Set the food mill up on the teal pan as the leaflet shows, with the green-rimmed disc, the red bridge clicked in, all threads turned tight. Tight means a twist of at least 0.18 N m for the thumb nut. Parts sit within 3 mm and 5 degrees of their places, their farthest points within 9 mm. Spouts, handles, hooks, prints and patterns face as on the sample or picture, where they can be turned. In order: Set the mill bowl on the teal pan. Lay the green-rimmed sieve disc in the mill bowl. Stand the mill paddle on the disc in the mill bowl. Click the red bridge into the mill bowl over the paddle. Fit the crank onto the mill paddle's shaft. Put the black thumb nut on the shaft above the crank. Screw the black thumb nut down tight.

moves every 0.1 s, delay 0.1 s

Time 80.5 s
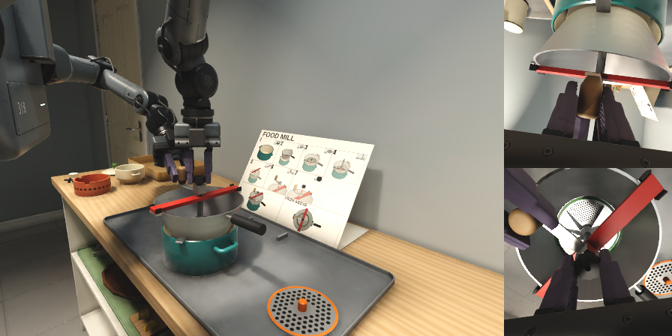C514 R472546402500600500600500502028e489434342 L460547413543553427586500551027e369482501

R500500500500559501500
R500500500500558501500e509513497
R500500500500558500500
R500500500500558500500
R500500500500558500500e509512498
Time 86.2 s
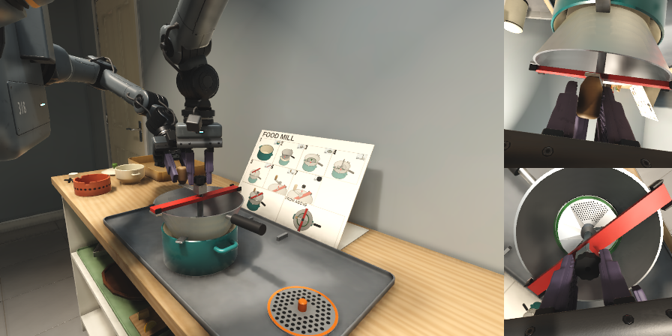C514 R472546402500600500401500486028e499449339 L460547413543553427586500551027e369482501

R500500500500519500500
R501500501500510500500
hold
hold
R500500500501500500512
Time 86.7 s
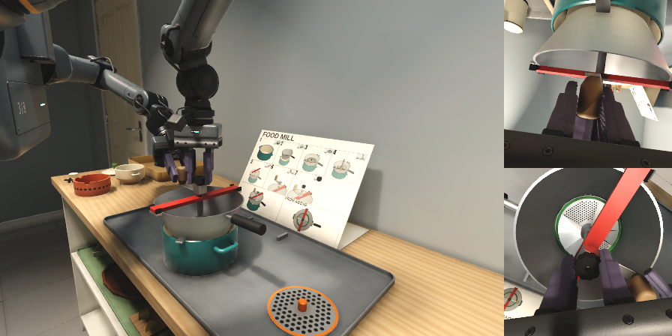C514 R472546402500600500400500510028e500450339 L460547413543553427586500551027e369482501

hold
hold
hold
R500500500500497500500
R500500500500479500500e496492501
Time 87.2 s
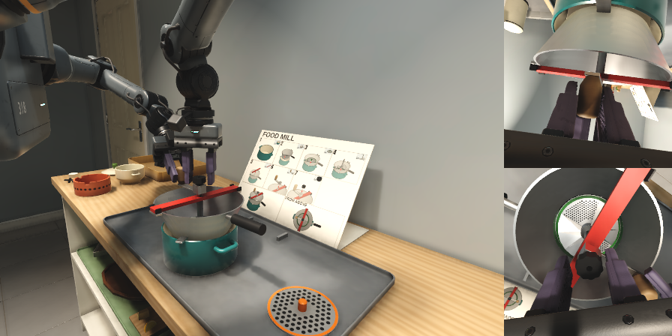C514 R472546402500600501400500509040e500450339 L460547413543553427586500551027e369482501

R500500500500460500500
R499499500500451500500
R499500499500449500500e492487502
R499500500500449499500
R500500500500450499500
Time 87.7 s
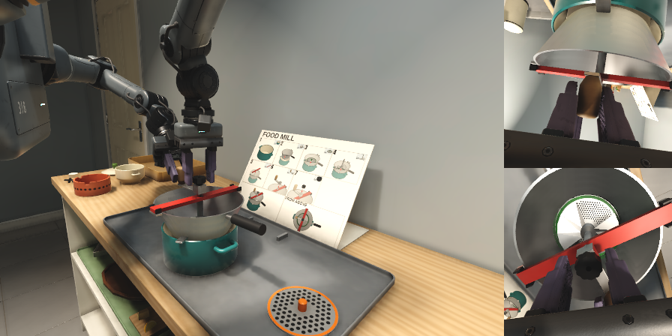C514 R472546402500600500417500444040e497445339 L460547413543553427586500551027e369481501

R500500500500450500500
R500499500500449500500e491487501
R500499500500449500500
R500500500500453500460
R500500500500471500500
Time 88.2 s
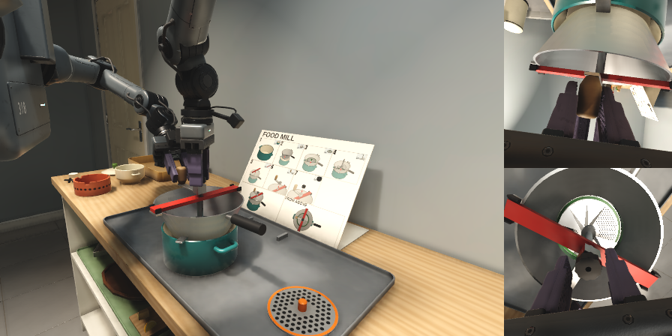C514 R472546402500600500508500400040e492438341 L460547413543553427586500551027e369482501

hold
hold
hold
hold
R501500500500503500500
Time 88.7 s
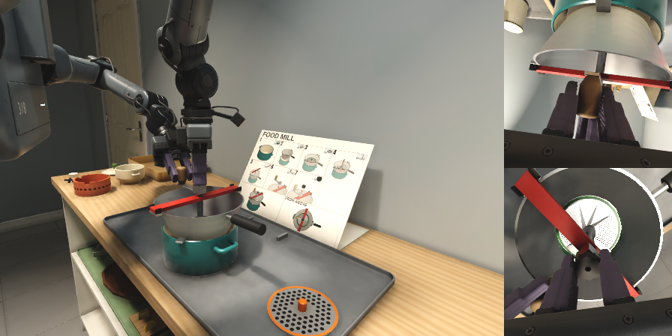C514 R472546402500600500525500403028e491437341 L460547413543553427586500551027e369482501

R501500500500520500500e502502499
R500500500500538500500
R500500500500545500500
R500500501500546500500e508510498
R500500501501547500500
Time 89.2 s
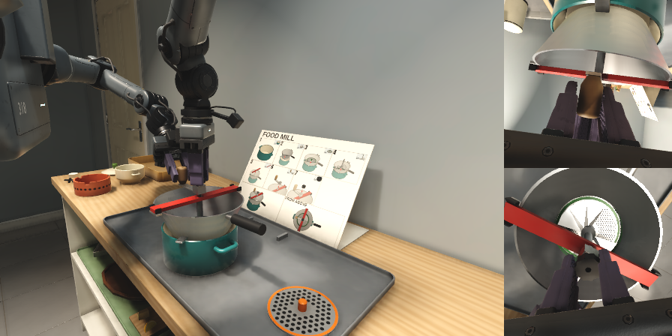C514 R472546402500600500470500405027e494441340 L460547413544553427586500551027e369482501

R500500501501547500500
R500500501501547501500e507511498
R501500501501547501500
R501500501500542500500
R501500502500537500500
